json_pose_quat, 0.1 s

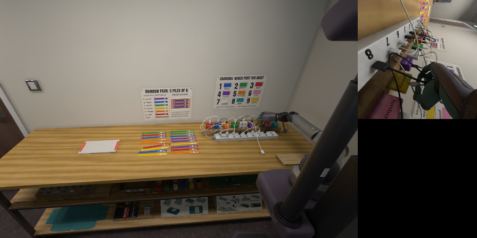R 775 -130 121, 86 10 -50, -8 99 6, 1, tips 14 35 105, 19 57 109, 6 45 62, -10 42 56, -22 42 51. Base. Camera -380 531 823, 85 0 -52, 0 -100 0
{"arm": {"position": [0.775, -0.130, 0.121], "rotation": [0.496, -0.022, 0.867, 0.045], "gripper": 0.001, "thumb": [0.014, 0.035, 0.105], "index": [0.019, 0.057, 0.109], "middle": [0.006, 0.045, 0.062], "ring": [-0.010, 0.042, 0.056], "little": [-0.022, 0.042, 0.051]}, "base": [0.000, 0.000, 0.000]}

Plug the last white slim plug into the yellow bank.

{"arm": {"position": [0.775, -0.129, 0.115], "rotation": [0.493, -0.031, 0.869, 0.030], "gripper": 0.000, "thumb": [0.019, 0.054, 0.094], "index": [0.022, 0.038, 0.095], "ring": [-0.011, 0.042, 0.056]}}
